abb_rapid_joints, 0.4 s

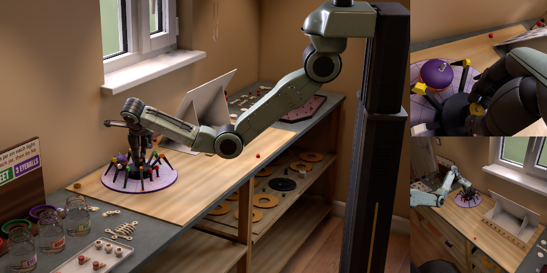R joints -1 40 74 -40 -110 78, 715 -115 89, 0 0 -100, -4 -100 0, 18, tips 19 37 148, 31 72 150, 8 75 149, -13 51 67. Torso joints 548. Base. Camera 280 1857 979, 9 -92 -37, -100 -10 1
MoveAbsJ [-0.9,40.0,73.7,-40.1,-110.2,77.6], vmax, fine, tool0;
g_MoveTo 17.7;
Set_thumb [19.0,36.9,148.4];
Set_index [30.7,72.4,150.0];
Set_middle [8.2,75.0,149.5];
Set_ring [-13.4,51.5,67.4];
Set_torso [548.4];
Set_base [0.0,0.0,0.0];

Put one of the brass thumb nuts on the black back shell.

MoveAbsJ [1.9,30.9,90.1,-30.8,-97.5,46.6], vmax, fine, tool0;
g_MoveTo 20.9;
Set_thumb [18.9,34.7,148.6];
Set_index [30.5,74.5,149.4];
Set_middle [8.2,76.0,149.5];
Set_ring [-13.3,51.1,67.6];
